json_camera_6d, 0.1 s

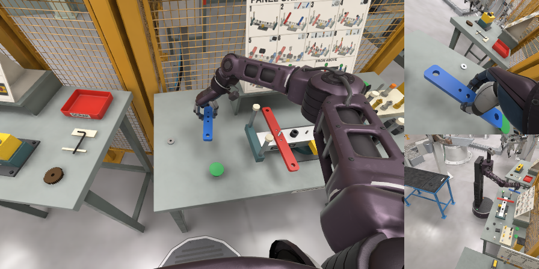R 18 -65 667, 12 66 74, -99 4 12, 27, tips 12 17 105, 19 56 105, 5 57 104, -8 34 48, -18 34 44. Base. Head -8 55. Camera 604, 0 -57 -82
{"arm": {"position": [0.018, -0.065, 0.667], "rotation": [-0.052, 0.750, -0.659, -0.991, 0.041, 0.124], "gripper": 0.027, "thumb": [0.012, 0.017, 0.105], "index": [0.019, 0.056, 0.105], "middle": [0.005, 0.057, 0.104], "ring": [-0.008, 0.034, 0.048], "little": [-0.018, 0.034, 0.044]}, "base": [0.000, 0.000, 0.000], "head": [-0.141, 0.959]}

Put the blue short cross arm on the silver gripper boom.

{"arm": {"position": [0.030, -0.102, 0.621], "rotation": [-0.126, 0.741, -0.660, -0.986, -0.020, 0.167], "gripper": 0.012, "thumb": [0.014, 0.035, 0.100], "index": [0.019, 0.046, 0.103], "middle": [0.005, 0.050, 0.102], "ring": [-0.008, 0.034, 0.048], "little": [-0.018, 0.034, 0.044]}, "base": [0.000, 0.000, 0.000], "head": [-0.139, 0.959]}
